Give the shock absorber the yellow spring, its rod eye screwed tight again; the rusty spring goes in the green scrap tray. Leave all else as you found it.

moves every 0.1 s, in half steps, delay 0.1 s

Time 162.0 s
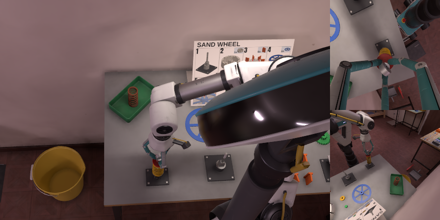C560 R513807375500600500421500439016t500486698i513507699m487507699e592698391

R499496497500520500500
hold
hold
hold
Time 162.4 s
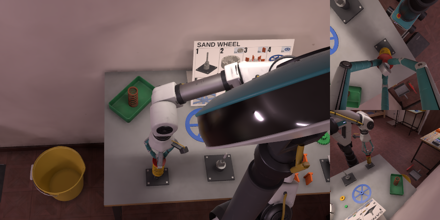C560 R513807375500600500413500451016t500486698i513507699m487507699e592696389

hold
hold
R499494497
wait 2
R499496497500496500500t500506499i490496497m509494497
R499496497500490500500t500501500i499500500m500500501
R499496497500466500500t500499500i501501500m499500500
R499498497500440500500t500499499i501501499m499501499e508520516
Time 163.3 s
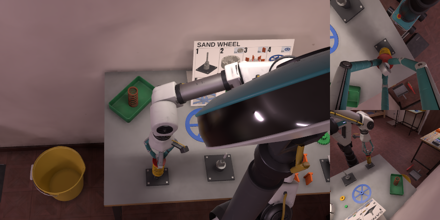C560 R513807375500600500415500448019t500485699i514508700m486508700e592696389

R499498497500406500500t500498499i501501499m499501499
R499498497502382501500i501500500m499501500
R499498497502366501500i501500500
R499500497502360501500t500499501i502501500m498501500
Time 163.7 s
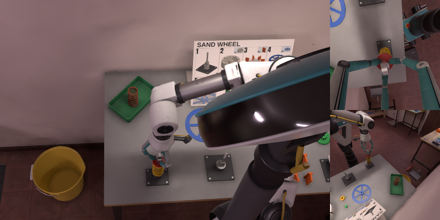C560 R512807375500600500453500412023t500482698i515509699m485509699e593701393

R499498497501358498500t500499501e508548533
R500498496501356498500t500499501
R499498497500356500500
R499498497500356500500t500499500e508548527
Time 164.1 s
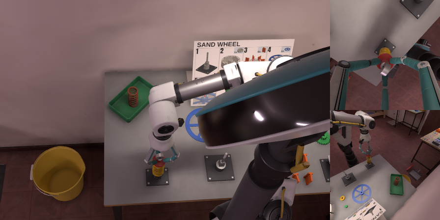C560 R512807375500600500533500405026t500481699i517510699m483510699e594709399

R499498497500356500500t500499500
R499498497502356501500
R500498496502356501500e506544522
R499498497500356500500
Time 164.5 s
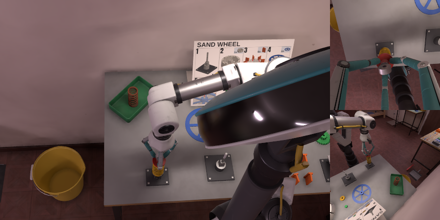C560 R513807375500600500587500451027t500480699i517510699m483510699e595717403

R499498497500356500500e504538517
R499500497500356500500
R499500497500356500500
R499498497500356500500e503536514
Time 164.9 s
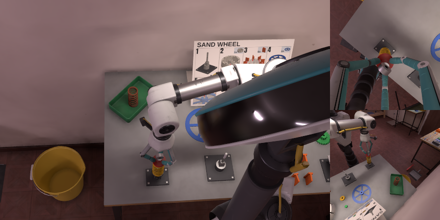C560 R513807375500600500591500540027t500480699i517510699m483510699e595723406

R499498497500356500500
R499498497500356500500
R499498497500356500500e502534512
R499498497500356500500
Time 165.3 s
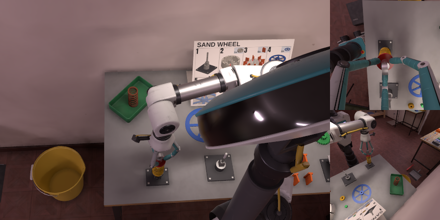C560 R513807375500600500542500591027t500480699i517510699m483510699e594729409

R499498497500356500500
R500498496500356500500e501532509
R499498497500356500500
R499498497500356500500
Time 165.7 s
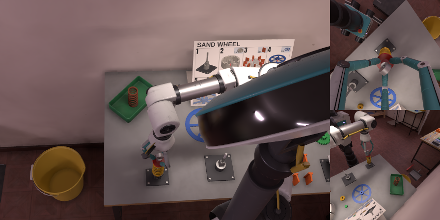C560 R513807375500600500462500592027t500480699i517510699m483510699e594734410

R499498497500356500500e500530506
R497498497500364500500
R499498497500402500500
R498498495500446500500
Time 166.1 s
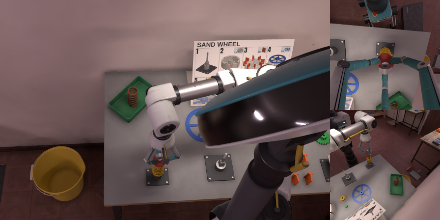C560 R513807375500600500404500527027t500480699i517510699m483510699e593739412

hold
hold
R499498497
hold
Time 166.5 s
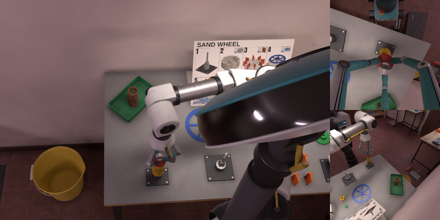C560 R512807375500600500401500512027t500480699i517510699m483510699e592741412

Rt500504500i496498500m504498500
hold
R499498497502502501500t500504500i496498500m504498500
R499498497502504501500t500504500i496498500m504498500
R499498497500510500500t500501500i498499500m501499500
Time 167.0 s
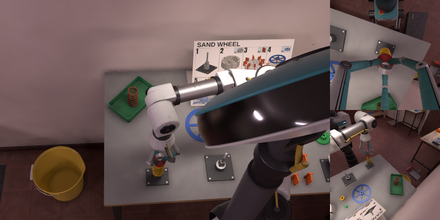C560 R512807375500600500401500513020t500484699i514508700m486508700e593740412

R499498497500520500500t500506498i491495497m509495497
R499498497500544500500t500512495i483490493m516490493e506492496
R499498497500574500500t500516494i479488491m520488491
R500498496500604500500e509476493
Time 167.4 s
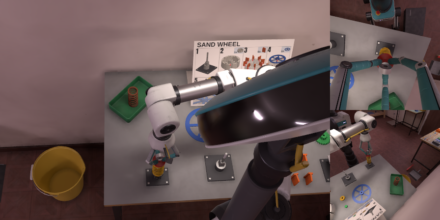C560 R513807375500600500404500528017t500486699i514507699m488508699e593740412

R499498497500622500500i478490491m518487492
R499498497500632500500t500514495
R499498497500638500500e512474492
R499498497500640500500
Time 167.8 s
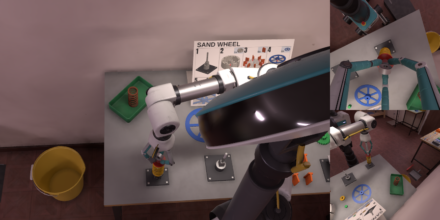C560 R513807375500600500444500583016t500486699i513507699m488507699e593736411

R499496497500640500500
R499498497500638500500e510474491
R499498497500638500500
R499498497500638500500e510464487
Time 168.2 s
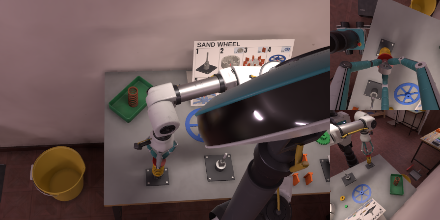C560 R513807375500600500510500599016t500486699i513507699m488507699e594731409

R499498497500638500500
R499496497500640500500
R499496497500640500500
R499498497500640500500e504466484
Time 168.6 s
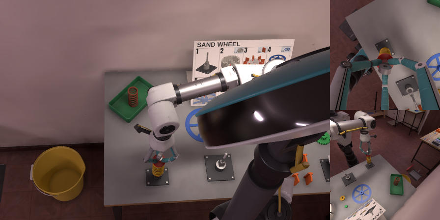C560 R512807375500600500584500554016t500486699i513507699m488507699e595726407

R499496497500638500500
R499496497500638500500
R499496497500638500500e505466483
R499496497501640498500
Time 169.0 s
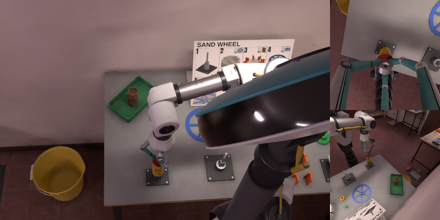C560 R512807375500600500598500478016t500486699i513507699m488507699e595720405

R499496497501640498500e503456477
R499496497500640500500
R499496497500638500500
R499496497500638500500
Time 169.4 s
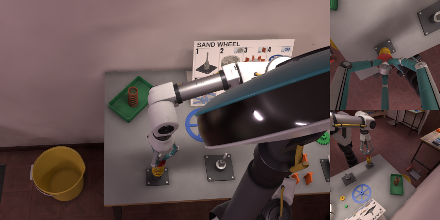C560 R512807375500600500560500420016t500486698i512507699m488507699e594713401

R499496497500638500500e499456471
R499496497500638500500
R499496497500640500500
R499496497500640500500
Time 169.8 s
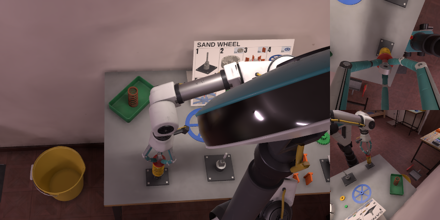C560 R512807375500600500476500403016t500486698i513507699m488507699e594706397

R499496497501640498500e492450460
R499496497501614498500
R499496497500572500500
hold
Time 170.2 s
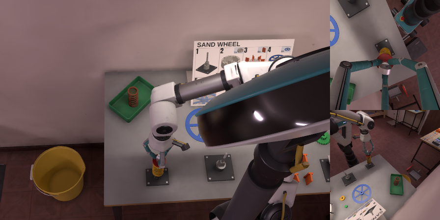C560 R512807375500600500417500444016t500486698i512507699m488507699e592698391

hold
hold
hold
R499498497501496498500t500510497i484492494m515491494
R499498497501490498500t500504499i494497498m505497498
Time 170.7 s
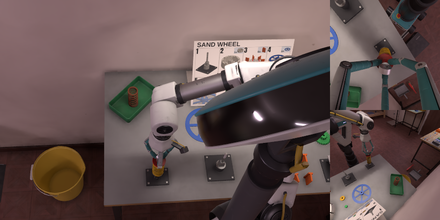C560 R512807375500600500413500451016t500486698i512507699m488507699e592696389

R499498497500466500500t500499500i501500500m499500500
R499498497500440500500t500499500i501501500m499501500
R499498497500406500500t500498500i502501500m499501500
R499500497502382501500t500498500i502501500m499502500e512542533
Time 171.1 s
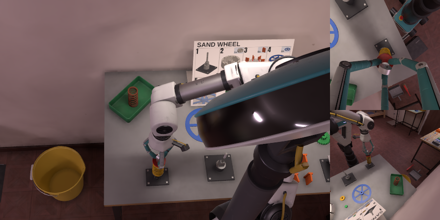C560 R512807375500600500422500438020t500484699i514508700m486507699e592698391

R500498496502366501500m499501500
R500498496500360500500i502501500m498501500
R499498497500356500500t500499500
R499500497500356500500e509550532
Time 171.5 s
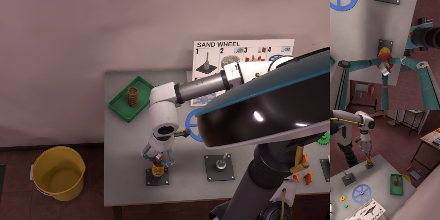C560 R512807375500600500472500404024t500482699i516509700m485509700e594705397

R499498497500356500500
R500498496502356501500t500499501
R499498497502356501500e505546524
R498498499502356501500
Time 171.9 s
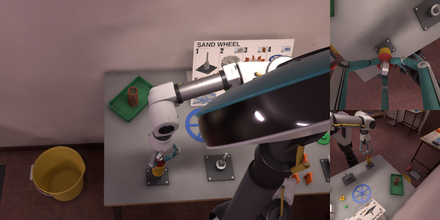C560 R513807375500600500560500420026t500481699i517510700m483509700e595714402

R499498497500356500500e505540519
R499498497500356500500
R499498497500356500500
R499498497500356500500e504540517
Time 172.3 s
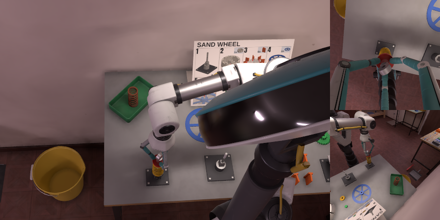C560 R512807375500600500600500490027t500480700i517510700m483509700e595720405

R499498497500356500500
R499498497502356501500
R499498497502358501500e506534513
R499498497500358500500
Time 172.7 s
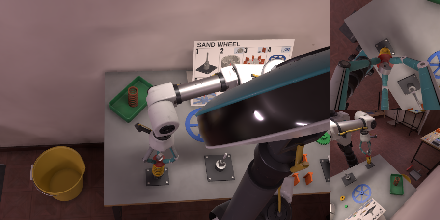C560 R512807375500600500581500558027t500480700i517510700m483509700e594727408

R499500497500356500500
R499498497500356500500e503532510
R499500497500356500500
R500498496500356500500
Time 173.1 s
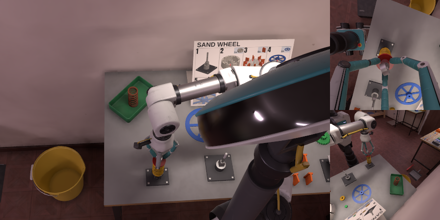C560 R512807375500600500502500600027t500480700i517510700m483509700e594732410

R500498496500356500500e497532507
R499498497500356500500
R499498497502356501500
R499500497502364501500e501528507
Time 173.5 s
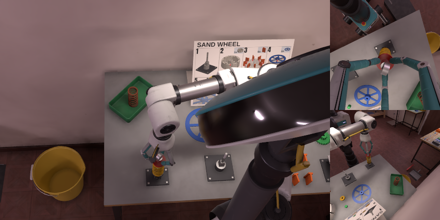C560 R513807375500600499428500569027t500480700i517510700m483509700e593737411

R499498497500402500500
R499498497501446498500
hold
hold
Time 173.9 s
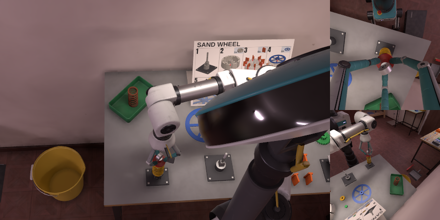C560 R513807375500600500401500515027t500480700i517510700m483509700e593741412

hold
R499498497
Rt500506500i495497500m504498500
hold
R499498497500502500500t500506500m504498500
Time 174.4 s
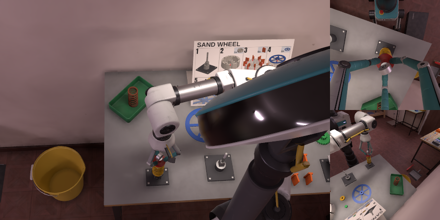C560 R513807375500600500401500512024t500482700i516509700m484509700e592740412

R499498497500504500500t500502499i498499499m501499499
R499498497500510500500t500508497i490494496m509495497
R499498497500520500500t500514494i482490492m517490493
R499498497500544500500t500518493i478487490m521488491
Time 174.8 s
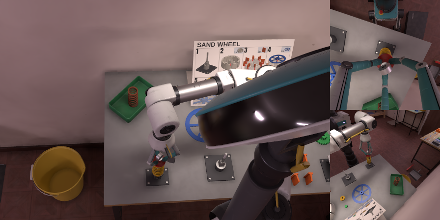C560 R513807375500600500401500515019t500485700i514508700m486508699e592740412

R497498497500574500500t500514495i481490492m517490493
R497496497502604501500t500511497i483492494m514492495e510480496
R497496497502622501500
R497496497502632501500t500512496i482492493m515492494e510468491
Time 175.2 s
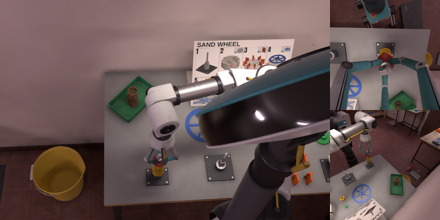C560 R513807375500600500413501549017t500486699i514507699m487507699e593739412

R499498497500636500500t500514495i480491493m517491493
R499498497500638500500t500512496i483493494m514493495
R498496499500640500500t500513495i482492493m516492493e512474492
R498498499500640500500t500515495i479490492m518491493
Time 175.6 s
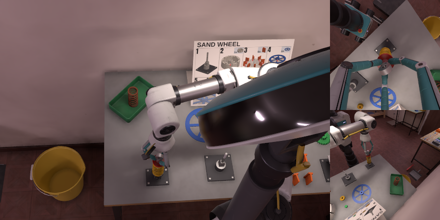C560 R513807375500600500470500596017t500486699i514507699m487507699e593734410

R498496499500640500500t500516494i477489491m520490492e511470489
R498498499500638500500t500517494
R498496499502638501500e512466487
R498496499502638501500m521490492
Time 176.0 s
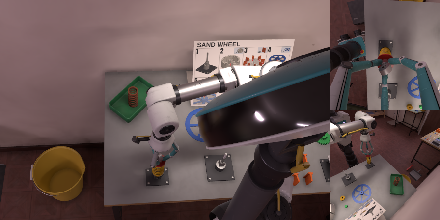C560 R513807375500600499548500588016t500486699i513507699m487507699e594729409

R500496500502640501500e510464485
R501496498500640500500
R501496498500640500500
R501496498500638500500e507464483
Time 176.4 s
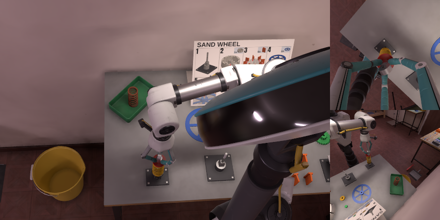C560 R512807375500600500596500527016t500487699i513507699m487507699e595723406

R501496498500638500500
R501496498500638500500m522491491
R502496496501640498500e502460479
R502496496501640498500
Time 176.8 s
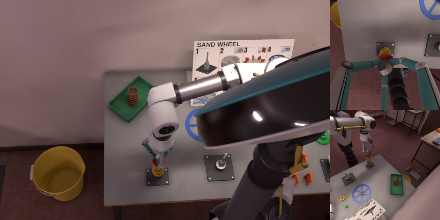C560 R512807375499600500587501450016t500487699i513508699m487507699e595718404

R502496496501638498500e501456477
R502496496500638500500
R502496496500638500500e501454472
R502496496500638500500
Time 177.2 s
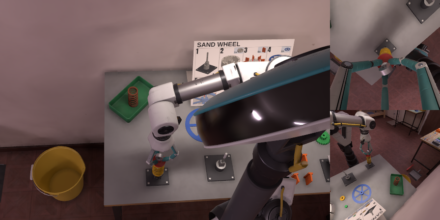C560 R512807376500600500525500403016t500487699i513508699m487507699e594710400

R500496496500638500500
R500496494500640500500t500512496i480492492m519492492e495454465
R500496494500640500500t500514495i478490491m521491491
R500496496500616500500t500513496i480491492m519492493
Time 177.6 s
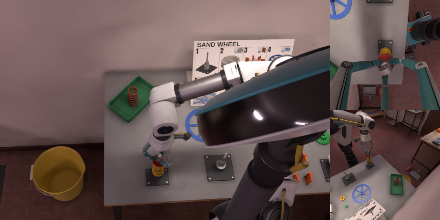C560 R512807376500600500457500409016t500487699i514508699m487507699e593703395

R498496495500572500500t500514495i478490491m521491491
Rt500515495i477489491m522490491
Rm522489491
Rm521489491
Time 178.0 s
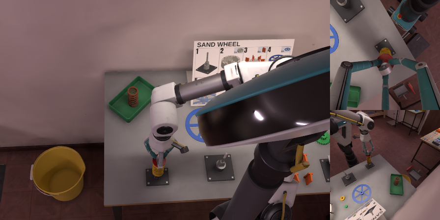C560 R513807375500600500413500450016t500487699i513508699m488508699e592697390

R497496497500500500500
Rt500512496i483492493m516491493
Rt500504499i494497498m506497498
Rt500499500i501500500m500501500
Rt500499500i501501500m499501500
R500496496t500499500i501501500m499501500
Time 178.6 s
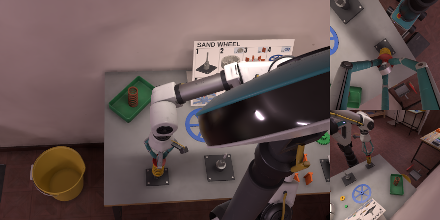C560 R512807375500600500413500451020t500485700i515508700m487509699e592697390

Rt500499500i501501500m498501500
Rt500495500i504503500m495503500
R499498497t500490500i506504500m493503500
Rt500493500
Ri503501500
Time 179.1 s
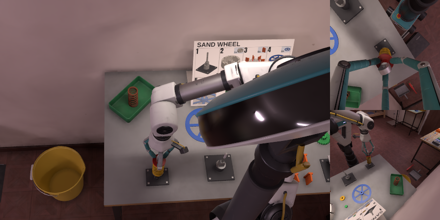C560 R513807375500600500413500451031t500478700i519511700m481512699e592697390

hold
R499498497500494500500
R499498497500486500500
R499498497500464500500
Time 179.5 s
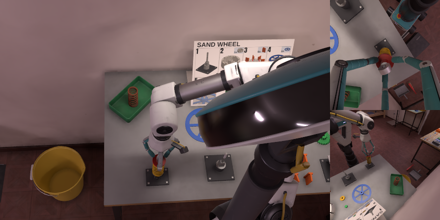C560 R512807375500600500414500450037t500475700i521512700m479513700e592697390

R499498497500438500500
R499500497500408500500e511534526
R499498497500384500500
R499498497502370501500
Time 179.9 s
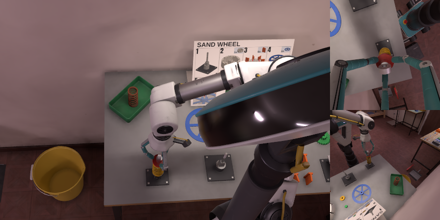C560 R513807375500600500438500421037t500475700i521512700m479513700e593701393

R499498497502364501500
R499498497500362500500e509548532
R499498497500362500500
R499498497500362500500
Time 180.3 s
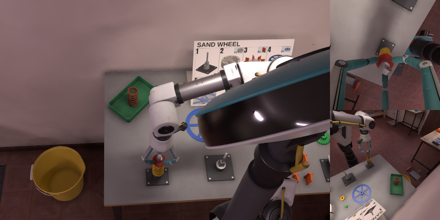C560 R512807375500600500501500400037t500475700i521512700m479513700e594708398

R500500496502362501500e507544525
R499500497502362501500
R499498497502362501500
R499498497500362500500e505540519
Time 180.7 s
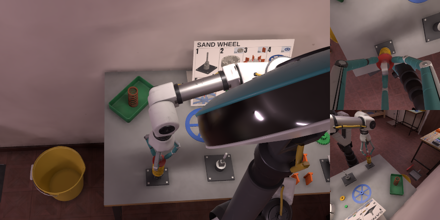C560 R512807375500600500579500438037t500475700i521512700m479513700e595715403

R499498497500362500500
R499498497500360500500
R499498497502360501500e500540515
R499498497500362500500
